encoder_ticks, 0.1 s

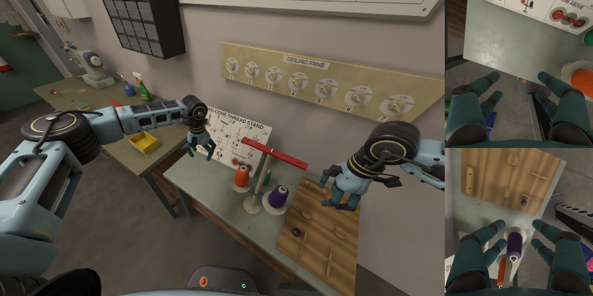R joints 88 83 -86 131 -88 92 60, 357 -301 308, -1 0 -100, -98 21 1, 42, tips 19 -29 131, 19 29 131, -19 29 131, -19 -29 131. L joints 91 29 -100 79 -87 80 -50, 540 128 248, 0 0 -100, -17 -98 0, 59, tips 19 37 131, 19 -38 131, -19 -37 131, -19 37 131. Torso joints 759. Base. Camera 133 5 731, 68 6 -73, 8 -100 0
3049,2996,1070,3536,1043,3097,2726,42,19,-29,131,19,29,131,-19,29,131,-19,-29,131,3084,2373,905,2949,1057,2960,1483,59,19,37,131,19,-38,131,-19,-37,131,-19,37,131,759,0,0,2048

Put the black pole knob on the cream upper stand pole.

2955,2999,1007,3555,926,2984,2709,42,19,-29,131,19,29,131,-19,29,131,-19,-29,132,3084,2373,904,2949,1057,2960,1483,58,19,37,131,19,-37,131,-19,-36,131,-19,37,131,759,0,0,2048
